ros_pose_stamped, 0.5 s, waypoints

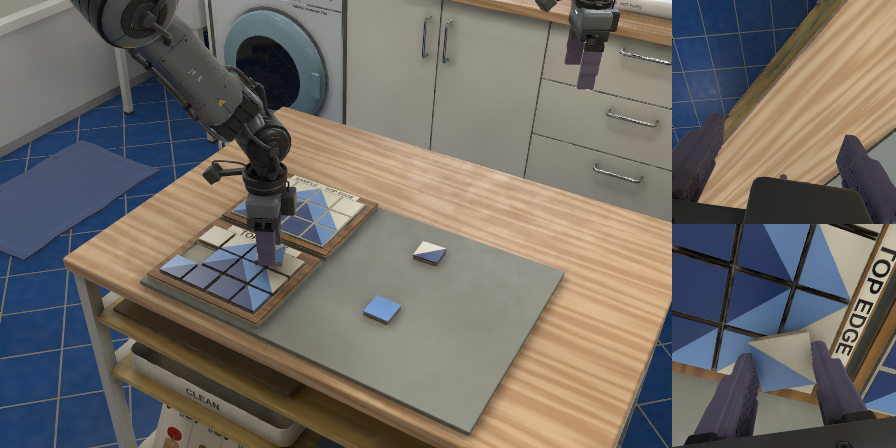R -88 -207 69, 0 0 -100, 5 100 0, 44. L 451 106 253, 0 0 -100, 0 -100 0, 94. Base. Camera 58 -1202 849, -3 81 -59, 100 4 0
right_pose: {position: {x: -0.0883, y: -0.2066, z: 0.0692}, orientation: {x: 0.023, y: 1.000, z: -0.001, w: 0.001}}
right_gripper: {position: 0.0441}
left_pose: {position: {x: 0.4510, y: 0.1057, z: 0.2527}, orientation: {x: 1.000, y: 0.000, z: 0.000, w: 0.000}}
left_gripper: {position: 0.0940}
base: {forward: 0.0000, left: 0.0000, turn_left: 0.000}

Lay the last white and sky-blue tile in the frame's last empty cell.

right_pose: {position: {x: -0.2075, y: -0.1724, z: 0.0601}, orientation: {x: 0.237, y: 0.972, z: -0.003, w: -0.002}}
right_gripper: {position: 0.0391}
left_pose: {position: {x: 0.4511, y: 0.1056, z: 0.2527}, orientation: {x: 1.000, y: 0.000, z: 0.000, w: 0.000}}
base: {forward: -0.0001, left: 0.0000, turn_left: 0.000}
